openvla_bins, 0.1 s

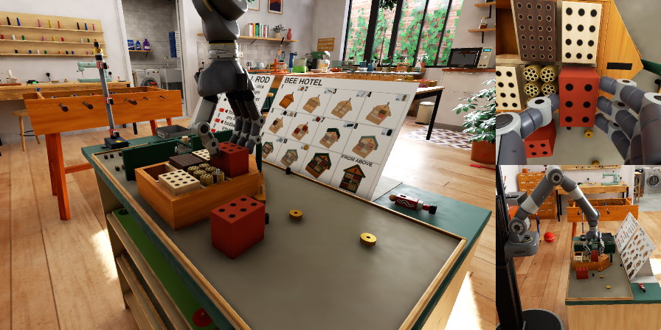R -43 -46 588, 3 93 38, 77 -26 58, 49, tips 0 -37 176, 30 34 178, 0 35 178, -30 35 178. Camera 309, 0 -93 -36

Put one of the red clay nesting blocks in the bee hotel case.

128 132 129 128 128 129 56 128 128 128 128 128 128 128 128 128 128 128 128
